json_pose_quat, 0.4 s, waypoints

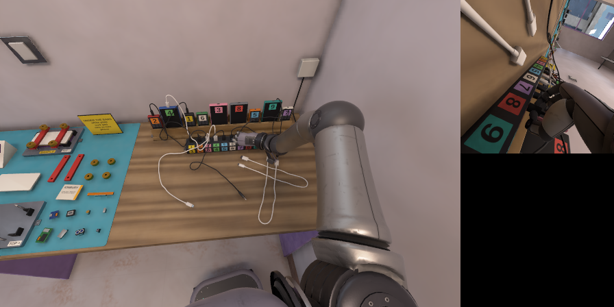R 628 -197 896, 87 0 -49, 7 99 11, 4, tips 14 28 90, 15 50 93, 6 38 53, -8 37 47. Base. Head -15 53. Camera 120 -21 1484, 58 -15 -80, -26 -97 0
{"arm": {"position": [0.628, -0.197, 0.896], "rotation": [0.503, 0.057, 0.862, 0.033], "gripper": 0.004, "thumb": [0.014, 0.028, 0.090], "index": [0.015, 0.050, 0.093], "middle": [0.006, 0.038, 0.053], "ring": [-0.008, 0.037, 0.047]}, "base": [0.000, 0.000, 0.000], "head": [-0.262, 0.925]}

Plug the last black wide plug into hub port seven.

{"arm": {"rotation": [0.499, 0.055, 0.864, 0.037], "gripper": 0.000, "thumb": [0.015, 0.029, 0.090], "index": [0.016, 0.048, 0.091]}}
